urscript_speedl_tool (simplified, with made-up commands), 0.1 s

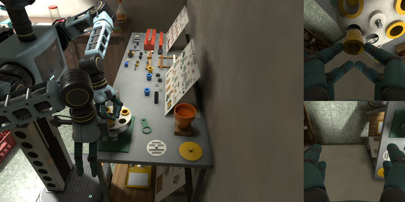R -162 484 359, 0 100 0, 6 0 100, 112, tips 19 -66 131, 19 66 131, -19 66 131, -19 -66 131. L -157 578 598, 26 94 -22, 66 -1 75, 32, tips 18 23 131, 19 -25 131, -19 -8 127, -19 9 127. Base. Camera 1631, 0 64 77, 100 0 0

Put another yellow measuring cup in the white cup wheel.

right: speedl(in_tool([0.000, 0.000, 0.000, 0.00, 0.00, 0.00]), a=5)
right: rq_move(0)
right: set_thumb([0.000, 0.000, 0.000])
right: set_index([0.000, 0.000, 0.000])
right: set_middle([0.000, 0.000, 0.000])
right: set_ring([0.000, 0.000, 0.000])
left: speedl(in_tool([0.012, 0.007, 0.025, 0.08, 0.02, -0.03]), a=5)
left: rq_move(216)
left: set_thumb([0.000, 0.000, 0.000])
left: set_index([0.000, 0.000, 0.000])
left: set_middle([0.000, 0.000, 0.000])
left: set_ring([0.000, 0.000, 0.000])
set_base([0.000, 0.000, 0.00])
